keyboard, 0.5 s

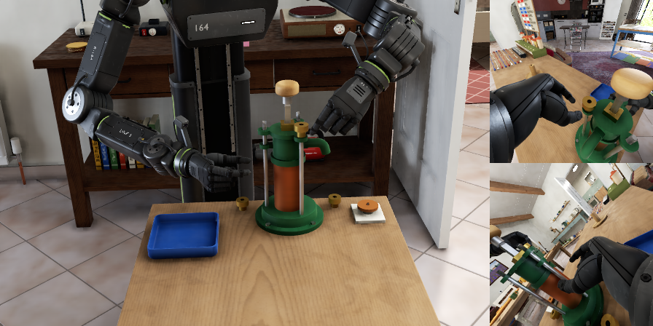R -23 528 1096, 100 0 -1, -1 0 -100, 26, tips 12 13 104, 12 65 105, 6 37 62, -9 34 55, -18 33 50. L 114 429 1042, -56 79 26, 41 0 91, 9, tips 13 -24 104, 13 -55 105, 5 -36 62, -8 -34 56, -18 -33 50. Base. Camera 649, -2 43 90, 100 4 0

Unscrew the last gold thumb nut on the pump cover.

R> z54 thumb 0 -23 -1 index 5 22 0 middle -2 46 44 ring -2 43 48 little -4 34 40
